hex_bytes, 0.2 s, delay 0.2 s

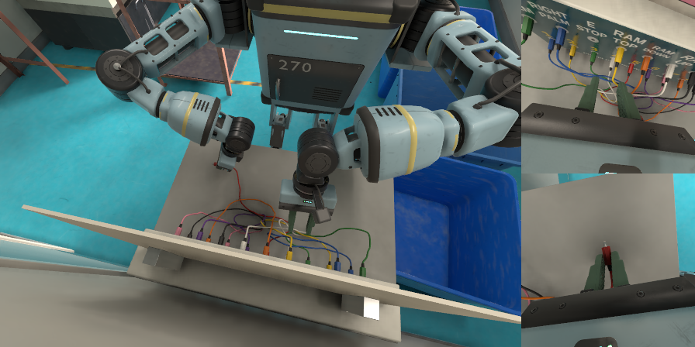R -163 713 385, -44 90 6, 12 0 99, 13. L 74 557 129, -7 90 -44, -99 -1 15, 30. Base. Camera 765, -3 90 44, 100 3 0

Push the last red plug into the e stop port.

6167AF6CE8B581169EFFF7825C07AE84D817789B99800800800
